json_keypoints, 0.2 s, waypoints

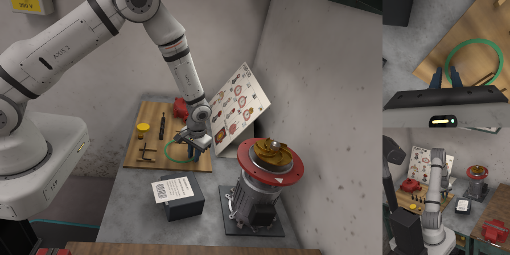R 536 238 27, 3 6 -100, -81 59 1, 20. Base. Camera 507 -429 637, 1 82 -58, 99 7 11
{"arm": {"points": [532.3, 230.9, 146.3, 552.6, 226.2, 26.5, 520.0, 249.7, 26.8]}, "base": [0.0, 0.0, 0.000]}

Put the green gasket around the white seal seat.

{"arm": {"points": [532.5, 231.1, 145.6, 544.7, 232.2, 25.8, 528.3, 244.1, 26.0]}}
